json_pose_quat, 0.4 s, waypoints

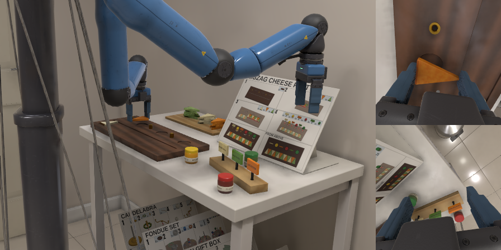R 648 -50 241, 0 0 -100, 0 -100 0, 94. L 170 548 57, 1 0 -100, -88 -47 -1, 71. Base. Camera 131 -1271 520, 13 96 -26, 99 -13 2
{"right": {"position": [0.648, -0.050, 0.241], "rotation": [0.000, -1.000, 0.000, 0.000], "gripper": 0.094}, "left": {"position": [0.170, 0.548, 0.057], "rotation": [0.003, -0.856, 0.517, -0.002], "gripper": 0.071}, "base": [0.000, 0.000, 0.000]}

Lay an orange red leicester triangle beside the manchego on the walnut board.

{"left": {"position": [0.076, 0.556, 0.055], "rotation": [0.002, -0.862, 0.507, 0.002], "gripper": 0.070}}
